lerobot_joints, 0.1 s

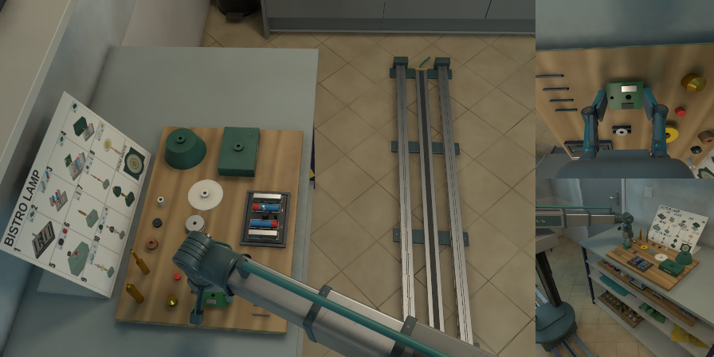R joints -66 81 127 147 0 -81 -115, 341 664 40, 0 0 -100, -2 100 0, 55. Torso joints 707. Base. Camera -57 397 1218, 52 13 -85, 12 -99 -8
{"j1.pos": -66.3, "j2.pos": 81.4, "j3.pos": 126.8, "j4.pos": 146.9, "j5.pos": 0.1, "j6.pos": -81.5, "j7.pos": -114.6, "grip.pos": 58, "t1.pos": 707.1, "forward.pos": 0.0, "left.pos": 0.0, "turn_left.pos": 0.0}

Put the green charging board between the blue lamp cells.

{"j1.pos": -65.4, "j2.pos": 83.5, "j3.pos": 125.3, "j4.pos": 145.3, "j5.pos": 0.1, "j6.pos": -83.5, "j7.pos": -115.5, "grip.pos": 47, "t1.pos": 707.2, "forward.pos": -0.1, "left.pos": 0.0, "turn_left.pos": 0.0}
